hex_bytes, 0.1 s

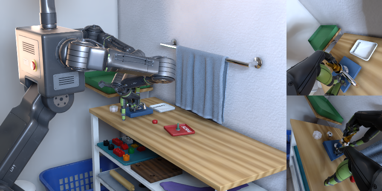R -71 648 1947, 3 100 9, 36 -9 93, 93, tips 15 -7 124, 24 101 125, 6 101 126, -10 40 66, -22 39 60. L -33 575 2038, 0 100 1, 17 1 -99, 39, tips 15 -20 124, 23 -74 126, 6 -73 126, -10 -41 66, -21 -39 60. Base. Camera 681, 0 28 96, 100 0 0

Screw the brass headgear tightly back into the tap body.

8008008008008008002F380080080080080080080080080080080080080080080080880180280080080097D800800800800800800800800800800800800800800800800800800
